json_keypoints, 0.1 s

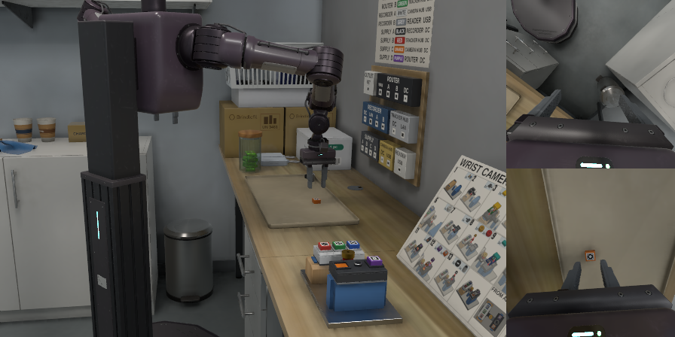R 489 -279 819, 0 0 -100, -80 60 0, 36. L 410 422 975, 0 0 -100, 0 100 0, 110. Base. Camera -879 -1234 1284, 72 65 -24, 67 -74 0
{"right": {"points": [488.6, -278.6, 939.2, 511.0, -295.6, 819.2, 466.3, -261.8, 819.1]}, "left": {"points": [410.5, 422.4, 1094.8, 410.3, 487.2, 974.7, 410.3, 357.2, 974.9]}, "base": [0.0, 0.0, 0.000]}

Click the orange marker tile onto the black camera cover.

{"right": {"points": [487.8, -280.3, 920.6, 510.2, -297.3, 800.6, 465.5, -263.5, 800.6]}, "left": {"points": [410.8, 422.5, 1094.8, 410.5, 487.3, 974.7, 410.5, 357.3, 974.9]}}
